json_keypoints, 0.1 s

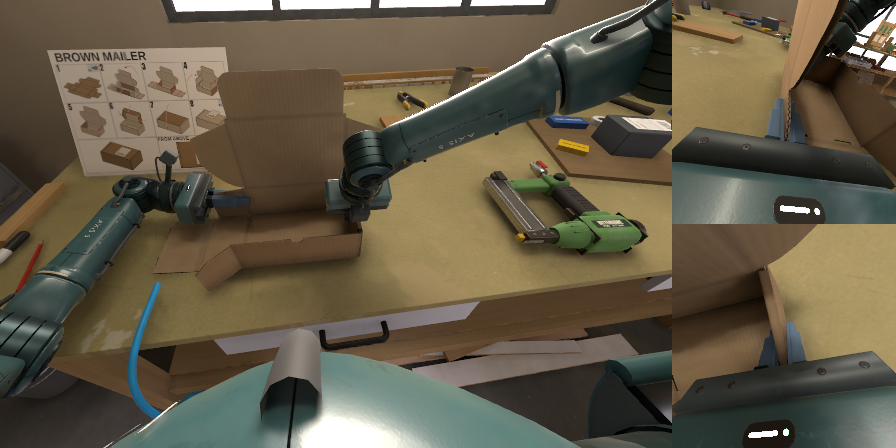R 501 -90 38, 43 -1 -90, 0 -100 1, 9. L 561 137 52, 1 -99 -15, -100 -1 -1, 3. Base. Head -7 46. Camera 109 -10 416, 69 -8 -72, -12 -99 0
{"right": {"points": [448.5, -89.3, 146.1, 500.7, -75.5, 38.0, 500.6, -104.7, 38.1]}, "left": {"points": [560.6, 256.1, 70.6, 550.1, 137.4, 52.1, 572.7, 137.6, 52.3]}, "base": [0.0, 0.0, 0.000], "head": [-0.120, 0.798]}

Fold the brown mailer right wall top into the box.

{"right": {"points": [450.3, -91.1, 146.6, 501.7, -79.2, 38.1, 501.4, -103.4, 38.0]}, "left": {"points": [560.6, 258.3, 72.0, 551.7, 140.0, 51.5, 571.7, 140.1, 51.7]}}
